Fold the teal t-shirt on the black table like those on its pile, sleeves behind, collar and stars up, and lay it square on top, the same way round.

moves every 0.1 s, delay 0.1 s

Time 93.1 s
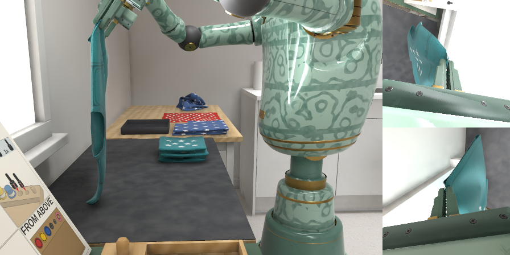C511 R429489532444582485580558517004e498484588 L449483454444582486418443497004e522471411

R515520499 L515519499501500497500
R513521498500500497500 L514521498e507511493
R512523498501500497500 L513522497500500497500e508513492
R512524497501499497500 L512523497501499497500e508512493
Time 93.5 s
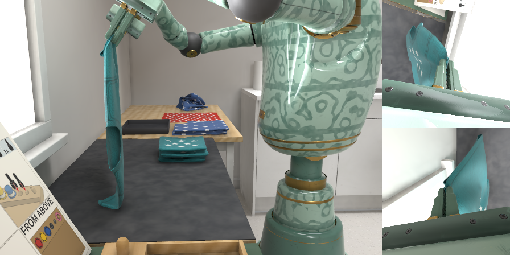C511 R435498532447584486582555517003e499490591 L455492454447584487416446497004e526476408

R513524497501499497500 L512524497501499497500
R514524498501500497500 L513524498501500497500
R515524500501500497500 L515524500501500497500
R516523502500500497500e506517505 L516524501500500497500
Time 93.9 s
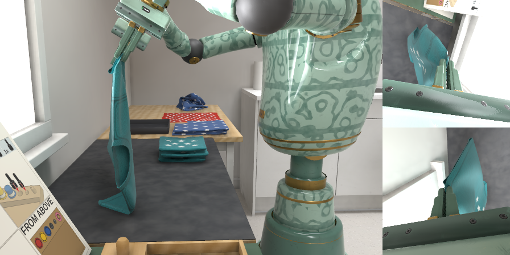C511 R441509531451586487584551518003e501496593 L461503453451586488413450496004e529480405

R518523503500500497500 L518524502500501497500
R520524503500501497500 L520523503500501497500
R522524503501501496500 L522523504501501496500
R523523504501501496500 L524524504501501496500
